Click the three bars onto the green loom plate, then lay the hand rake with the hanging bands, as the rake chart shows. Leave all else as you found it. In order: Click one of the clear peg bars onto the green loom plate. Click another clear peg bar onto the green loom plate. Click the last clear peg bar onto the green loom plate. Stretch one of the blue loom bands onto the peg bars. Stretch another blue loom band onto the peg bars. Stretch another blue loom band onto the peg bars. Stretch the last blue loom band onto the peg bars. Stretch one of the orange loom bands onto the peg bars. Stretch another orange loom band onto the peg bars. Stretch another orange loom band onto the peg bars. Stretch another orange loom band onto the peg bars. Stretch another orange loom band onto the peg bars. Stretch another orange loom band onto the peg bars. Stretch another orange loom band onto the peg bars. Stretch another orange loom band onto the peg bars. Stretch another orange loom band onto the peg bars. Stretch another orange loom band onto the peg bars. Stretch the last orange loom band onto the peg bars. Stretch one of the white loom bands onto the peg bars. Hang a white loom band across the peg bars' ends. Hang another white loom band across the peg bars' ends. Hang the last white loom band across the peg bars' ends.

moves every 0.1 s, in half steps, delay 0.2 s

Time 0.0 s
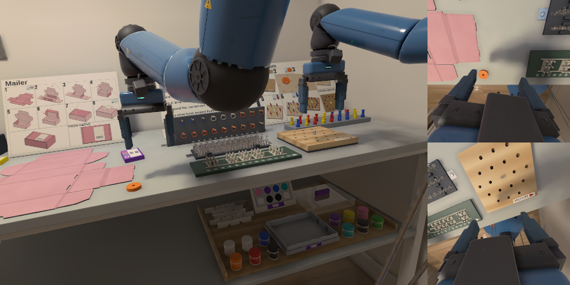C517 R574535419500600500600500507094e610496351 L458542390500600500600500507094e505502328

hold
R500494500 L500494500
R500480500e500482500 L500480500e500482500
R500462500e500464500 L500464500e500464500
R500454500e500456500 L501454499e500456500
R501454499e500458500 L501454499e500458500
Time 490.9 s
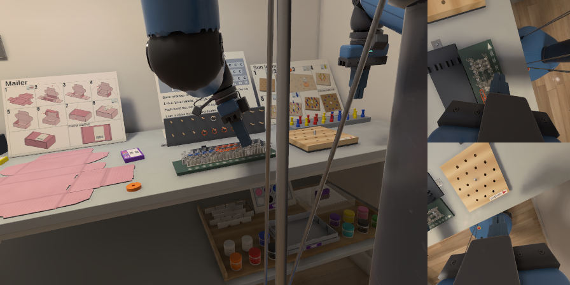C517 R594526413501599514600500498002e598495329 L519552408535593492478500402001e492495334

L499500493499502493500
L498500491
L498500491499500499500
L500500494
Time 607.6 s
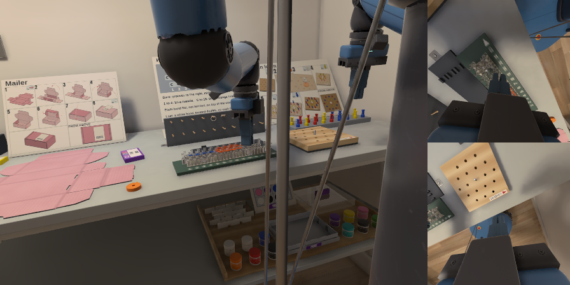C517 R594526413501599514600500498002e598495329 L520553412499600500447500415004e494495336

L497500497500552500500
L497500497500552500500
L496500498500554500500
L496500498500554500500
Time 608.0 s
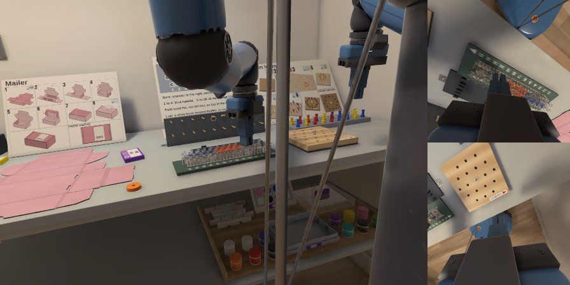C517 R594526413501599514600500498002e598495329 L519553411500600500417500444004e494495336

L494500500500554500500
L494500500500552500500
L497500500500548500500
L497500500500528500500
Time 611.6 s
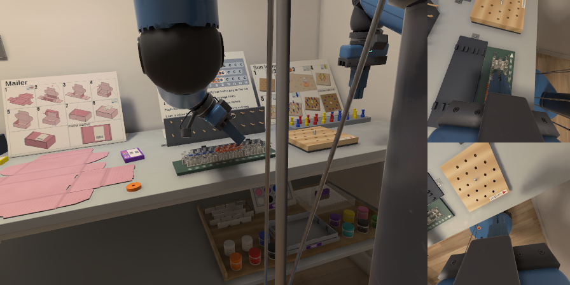C517 R594526413501599514600500498002e598495329 L516550415564575519529500404004e491495326

hold
L501496499
L501488499
L500482500
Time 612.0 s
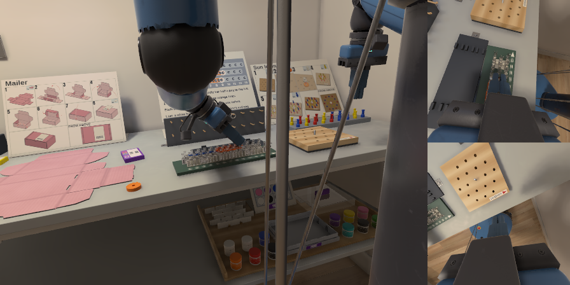C517 R594526413501599514600500498002e598495329 L516552415564574519529499404004e491495326

L500482500
L499488499
hold
hold
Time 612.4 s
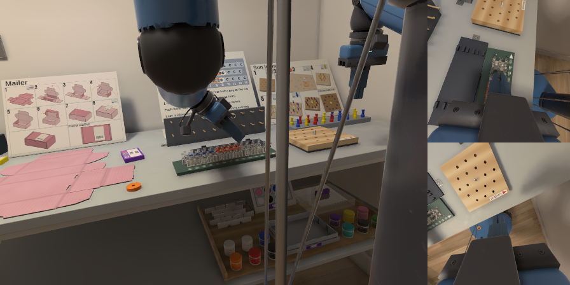C517 R594526413501599514600500498002e598495329 L516549415564575519529500404004e491495326

hold
L500488500500498500500
L500476503497494500495
L495472510489484500500
L489472521480470499500
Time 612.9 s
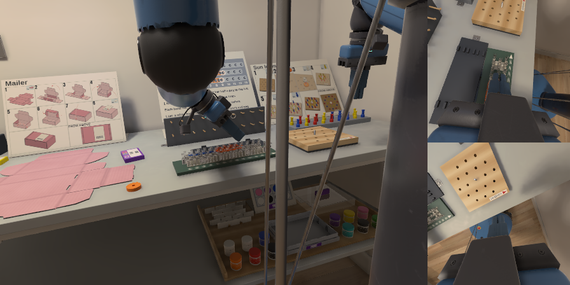C517 R594526413501599514600500498002e598495329 L516547415564575520530500405004e491495325

L486476532472456499500
L483482538465446497500
L481488539465442497500
L480488537465440497500
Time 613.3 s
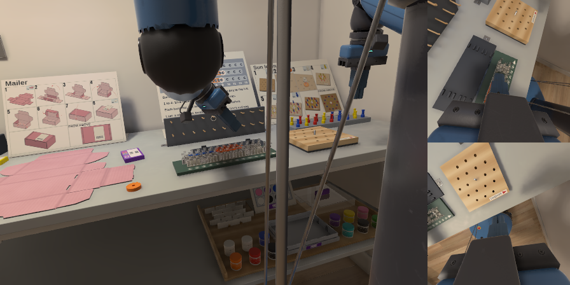C517 R594526413501599514600500498002e598495329 L514541420559577522550486414000e491495327

L479488536466438496500
L477486537471436495500
L479488536473436495500
L477486534473436495500
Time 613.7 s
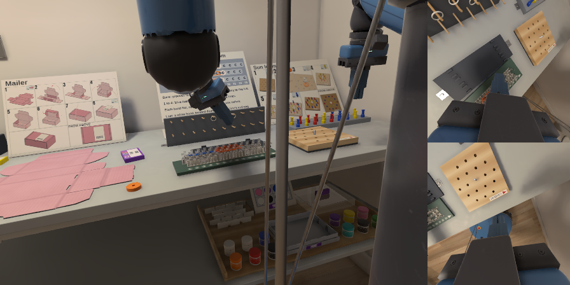C517 R594526413501599514600500498002e598495329 L509539428550583526581466452000e490495334

L479488533475436493500
L479488533478434491500
L479488530481434491500
L478486529482434489500
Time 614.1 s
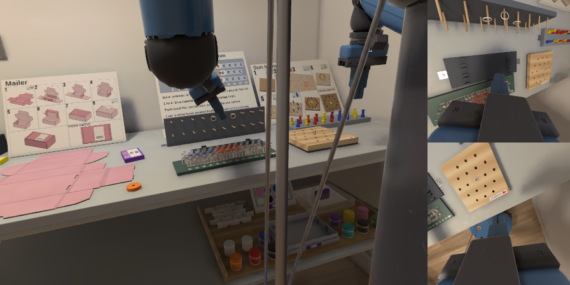C517 R594526413501599514600500498002e598495329 L505536436539587531591458504000e490494339

L478486526484432488500
R500500500500500500495 L479486527485432489500
L479486527488434490500
R497500500500500500510 L481488526489432488500
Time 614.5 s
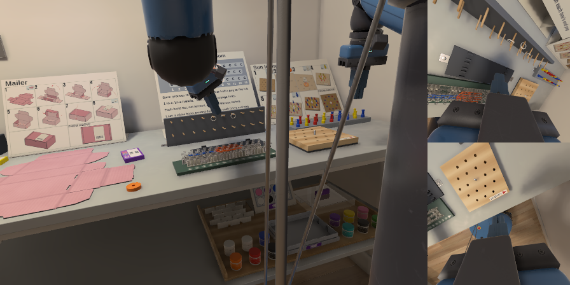C517 R594526413501599514600500498002e598495329 L500533443529589536572455553000e490494343

R487502498499504501500 L482486525492432486500
R475504496497508503500 L482486525494432484500
R465506494497510506500 L483488523495434486500
R456508494495512507500 L485490525498436486512
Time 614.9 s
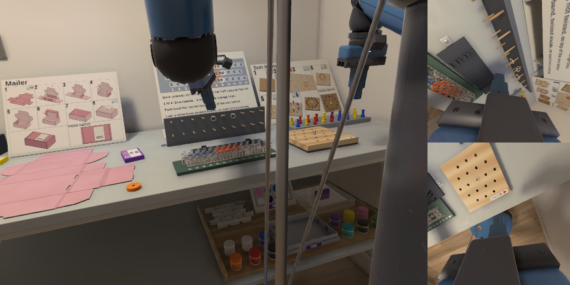C517 R593526413500599513600500497006e598495330 L496530449518590540531456585000e490493347

R447510492494516508500 L489500526501442486500
R439510493494518508500 L492512527500452489500
R437512493493518507500 L495522524499470493500
R434512493493520507500 L499528523500488497500
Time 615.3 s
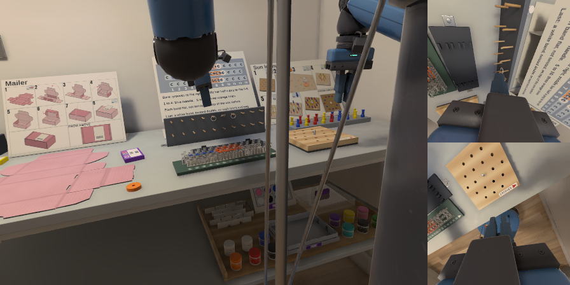C517 R583528411497599510599504487012e598495331 L492529455507589544482458589000e490492350

R434512490491520508500 L501528516
R438512492493518510500 L501522510
R445510493494516508500 L501512504
R452508492494514505500 L501502501
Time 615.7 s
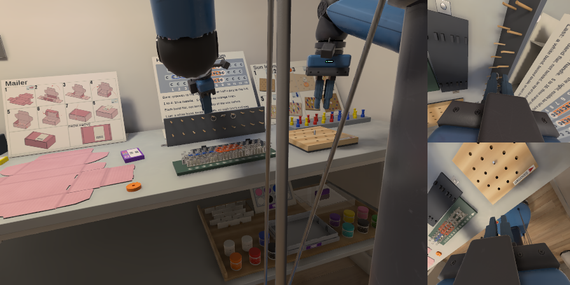C517 R568531410493600505595508471012e596495334 L492535459504590544469459586012e491491354

R462506494496510504500
R469506496496508504500
hold
R496500498
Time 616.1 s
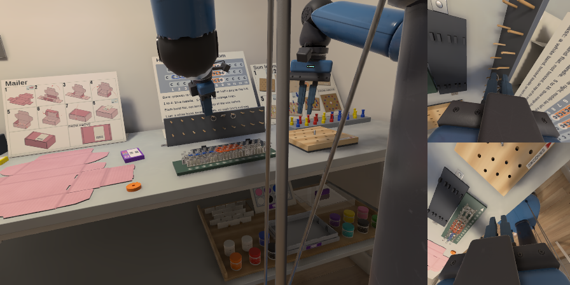C517 R558533409489599502591511461012e594494336 L492536460504589545469459586012e491491354

hold
hold
L500506503
L498512507501500499500
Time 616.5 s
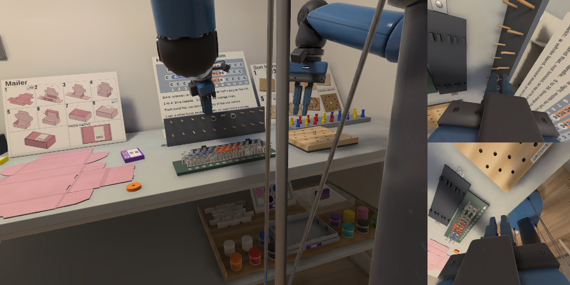C517 R555534408488599501591511459012e593494337 L492536460504589545469459586012e491491354

L498514510
L498514510
L501512507
L501510504
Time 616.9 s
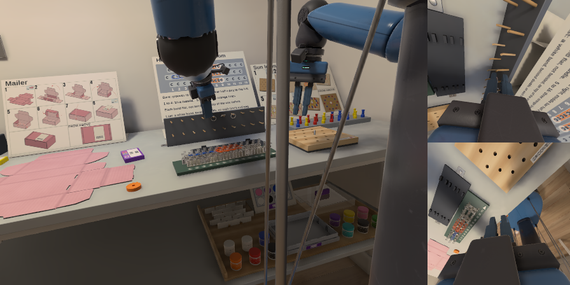C517 R555534408488599501591511459012e593494337 L492539462505589545469458585012e491491355

L501508504
L500508506
L501508504
L500506503
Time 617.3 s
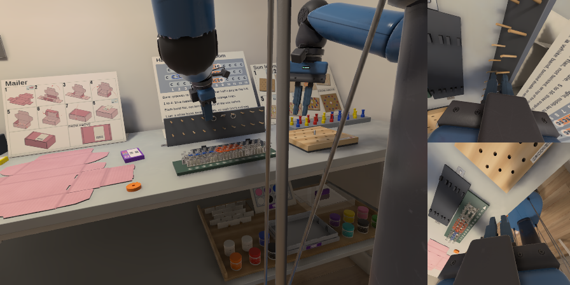C517 R555534408488599501591511459012e593494337 L492541463505589545469458585012e491490356

hold
L500500500
L501500499500500500497
hold
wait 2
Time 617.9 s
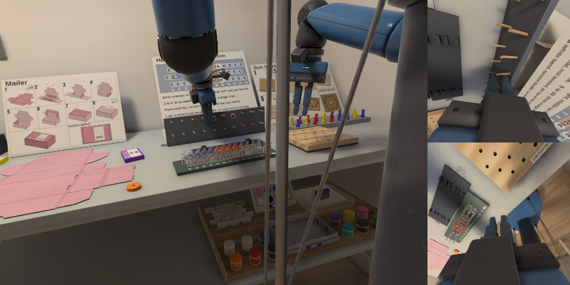C517 R555534408488599501591511459012e593494337 L492542464505589545469458585012e491490357

hold
L500498500500500500497
hold
hold
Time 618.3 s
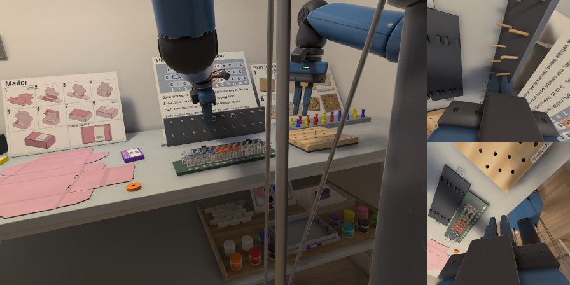C517 R555534408488599501591511459012e593494337 L492542464505589545469458585002e491490357

L500500500
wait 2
L499494499
L502490496
L505492487
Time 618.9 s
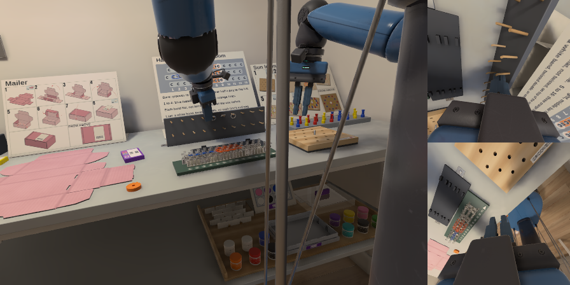C517 R555534408488599501591511459012e593494337 L492542464505589545469458585001e491490357

L507494478
L508498471
L510504466499502499500
L510498472500502494500
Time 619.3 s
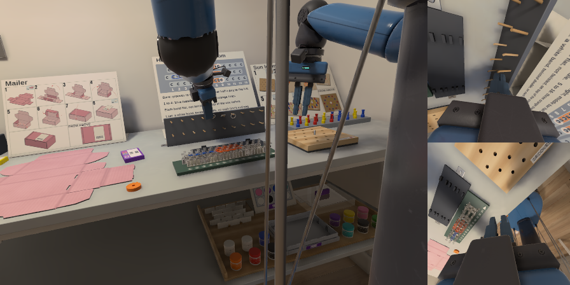C517 R555534409488599501591511459012e593494337 L493540462504589546469458585001e491491355

R497498500501502501500 L511500471499504490500
R486498505500510508500 L511502471499506487500
R471498510496518517500 L511502471499506487500
R460498515493524522500 L512500475499508484500
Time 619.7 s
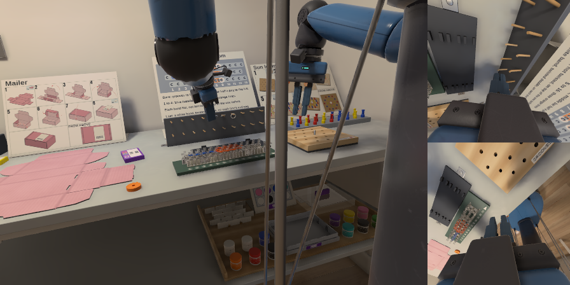C517 R555534409487599501590512458012e593494337 L495541455510589545469460586001e491492349

R452500519490530528500 L512500478499508484500
R450498522490532531500 L511504476499508484500
R450498522489530529500 L512502475499508484500
R450498522486528529500 L512502475499508484500
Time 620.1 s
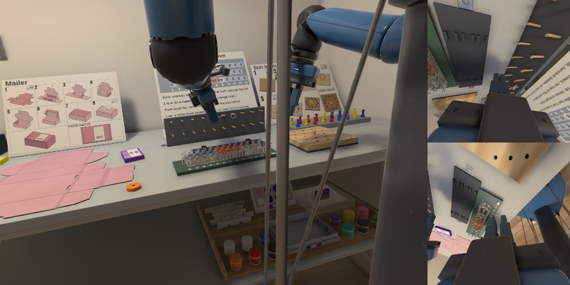C517 R545534413469595500576525440012e592494340 L498541449523587543470464588001e490493344

R451498521486528529500 L514500477501508483500
R451498521483528529500 L512500475501506483500
R452496522482528530500 L512500475502506485500
R452496522480526529500 L512502475502508485500
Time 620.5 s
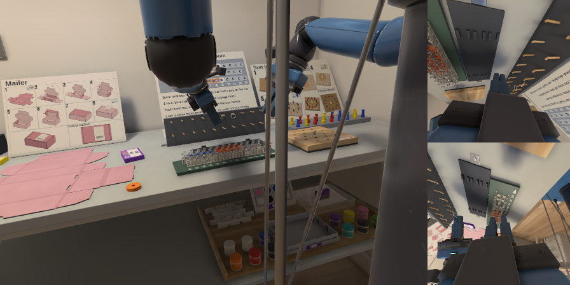C517 R536534418451587500557532424012e591493343 L500542444534584541471468590001e489494340

R454498521481524526500 L515502475499508484500
R458498522485518522500 L512502475499508484500
R467500523488512516500 L512502475502508485500
R476502522493508510500 L512502475502506485500
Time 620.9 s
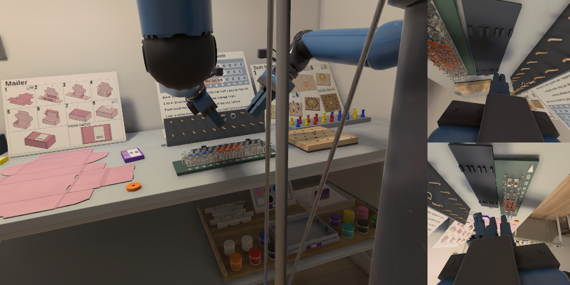C517 R524533424432573499531528409012e590492348 L503542438548579539472471592001e489495337

R482504522497504506500 L515502475502506485500
R485506519 L515500475502508485500
R488504516 L512500478501506486500
R492502512 L505502485500504492500
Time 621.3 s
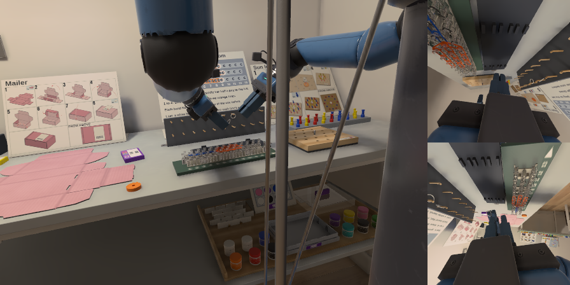C517 R518534429427568499525526407012e588490353 L506543433559572538474473593001e489495333

hold
L500500500
hold
hold
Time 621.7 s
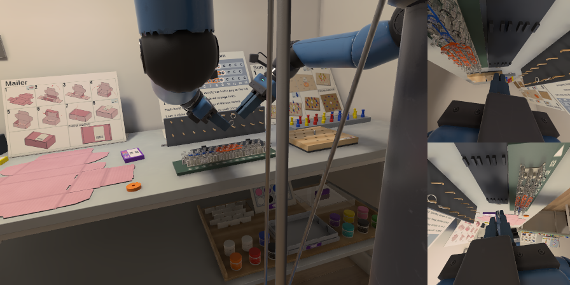C517 R517535431427568499525526407012e587488356 L507543430564568536475474593001e490495332

R493508498
R486514497500498500500
R483516496501496499500
R483514499
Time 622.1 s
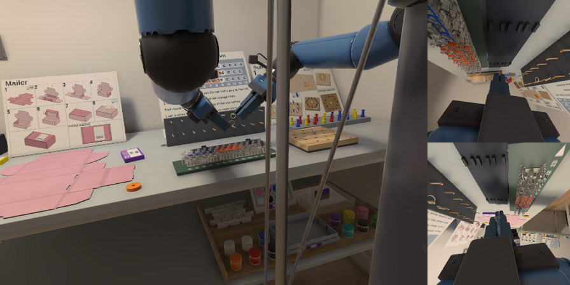C517 R516536430427568499525526407012e587488356 L507543430563568536475474593001e490495332

R486512499
R490510498
R493508498
R494506500
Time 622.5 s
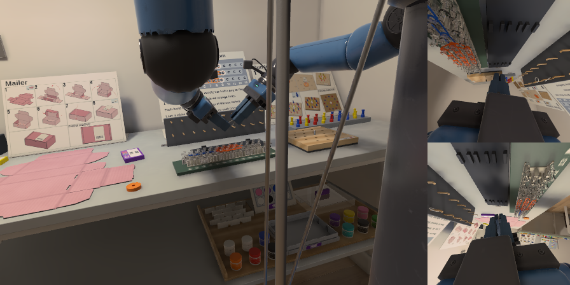C517 R513539430427569498527526407012e585487358 L507543430563568536475474593001e490495332

hold
hold
R500498500500500500497
hold
hold
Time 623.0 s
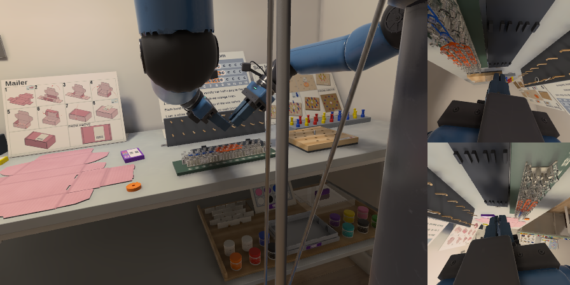C517 R512540430427569498527526407012e584487358 L507543430563568536475474593001e490495332

R500500500500500500497
hold
hold
hold
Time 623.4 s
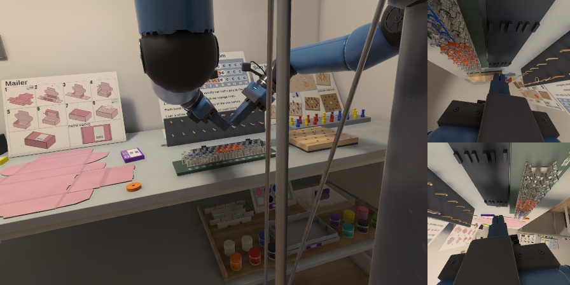C517 R512540430427569498527526407001e584487358 L507543430563568536475474593001e490495332

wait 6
L500500500500500500511
hold
hold
hold
hold
hold
L497494497
L492490494
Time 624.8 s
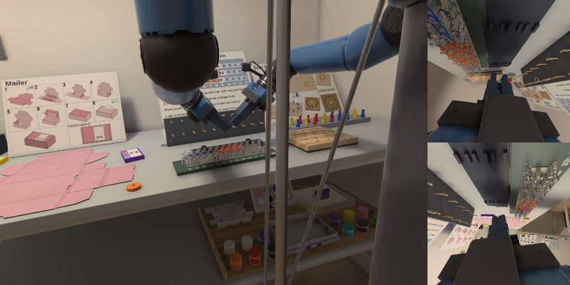C517 R512540430427569498527526407001e584487358 L507543430563568536475474593012e490495332

L489488494
R499500499501498499500 L488486492
R499500496509488492500 L485482489
R499502490520478484500 L479480489500500500488
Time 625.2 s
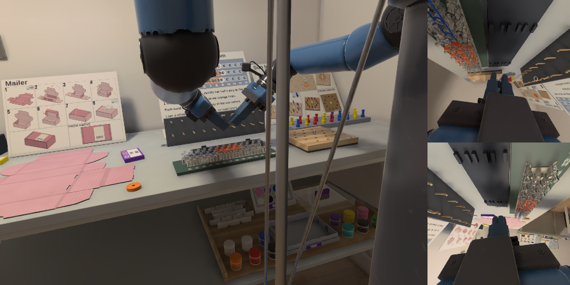C517 R512540430427569498527526407001e584487358 L506542429563568536475474593012e490495331

R498504486531468477500 L471480492498496507500
R495506483535458473500 L461482496498494515500
R494504481534454472500 L459488503498494524500
R494502481531452472500 L457496507496492528500
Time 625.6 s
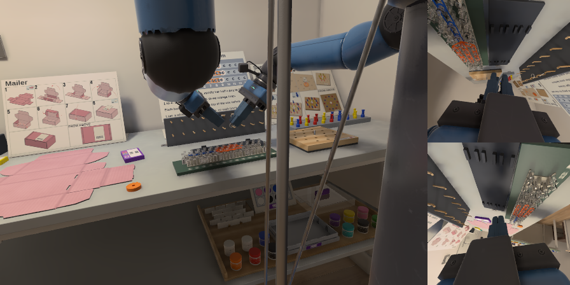C517 R512541429436577498544534417001e583487358 L501538427561570536474474593012e490495330

R492504480528452471500 L456498508497492530500
R492504483525452474500 L454498509497490530500
R495504483521454473500 L454498507496490531500
R498504483518456472500 L456498505497490530500
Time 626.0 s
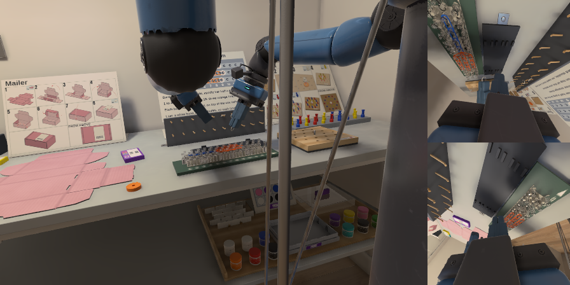C517 R511543425455589499577537448001e578486357 L492536429544581538474471592000e490495330

R494504484515454475500 L460496507497492527500
R496506484512456475500 L467498506498494521500
R492504483510454475500 L480498505500496511500
R491504484508454473500
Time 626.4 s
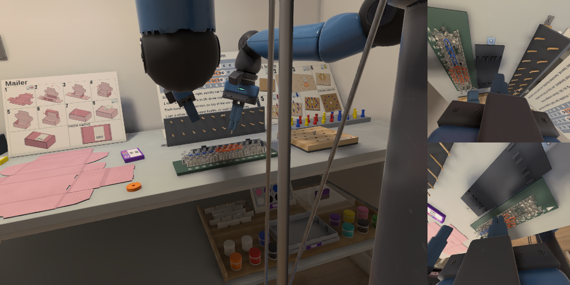C517 R511544422474597500595525482001e573485358 L483536431522589539475467591000e490495331

R495506486505458476500 L497502497499500501500
R493504487504464480500
R495506491502476485500
R496512493502486490500
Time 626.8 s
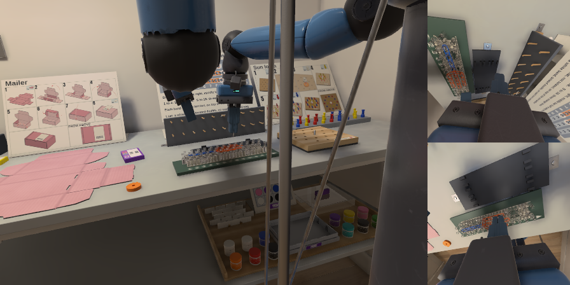C517 R511545419492600500598508517001e567482359 L480535432516591539475466591000e490495332

R496514496
R497514497
R499508499
hold
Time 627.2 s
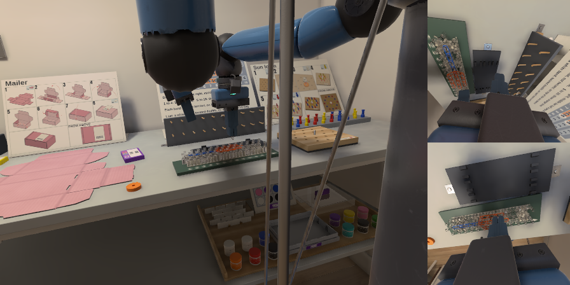C517 R510547418500600501596500529001e564480360 L480536431516591539475466591000e489495332

hold
hold
R499508501 L485500495
R501514501 L469500490
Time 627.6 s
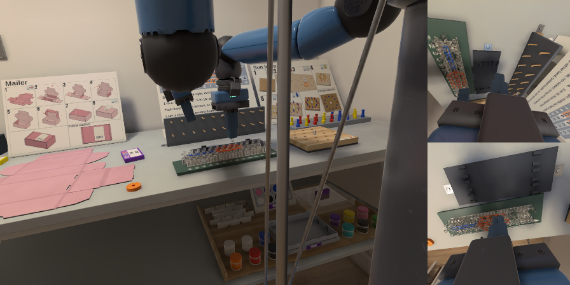C517 R510548418500600501596500529001e564480360 L480536431516591539475466591000e489495332

R503516500499500499500 L461500490
R501514501 L459500488
R501510501 L461498490
R504508502 L464500490
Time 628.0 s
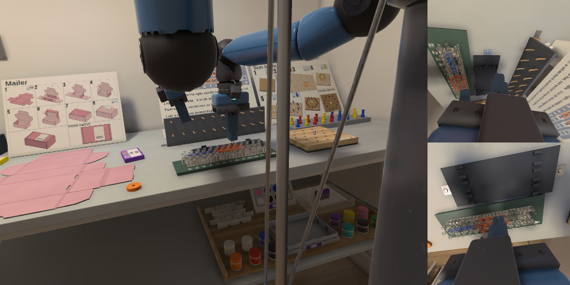C517 R510551418500600500596500529001e564480360 L475536430516591539475466591000e489495332

R508506503 L480500494
R511502503 L492500497
R511500503
R513500505
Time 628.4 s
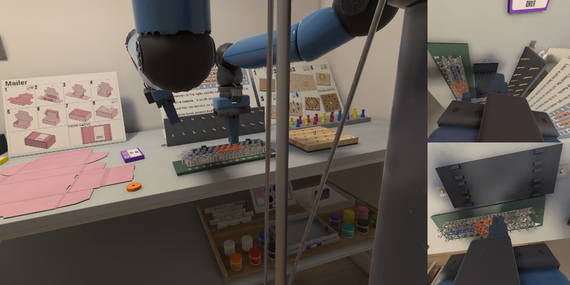C517 R511553418500600500596500529001e564480361 L468536428517591539475466591000e488495332

R515500505
R514500503
R513500502500496500500
R511500500500490500500
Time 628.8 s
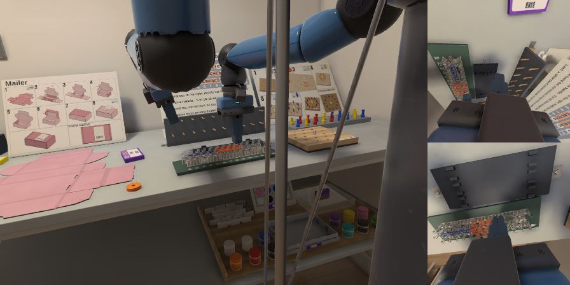C517 R514553419500600500596500529001e566481360 L468536428516591539475466591000e488495332

R511500498500476500500
R510500496500462500500
R507500493500450500500
R506500489500444500500
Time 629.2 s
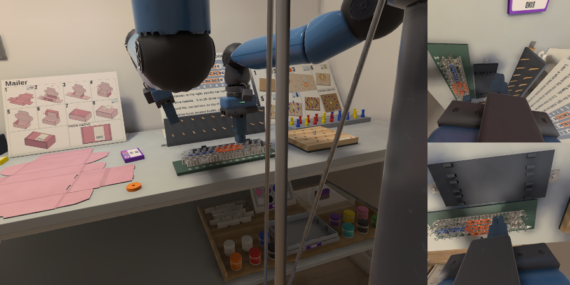C517 R516553420500600500594500535001e568482359 L468536428516591539475466591000e488495332

R503500489500440500500
R500500489499438499500
R499500487500438497500
R496500487501436499500
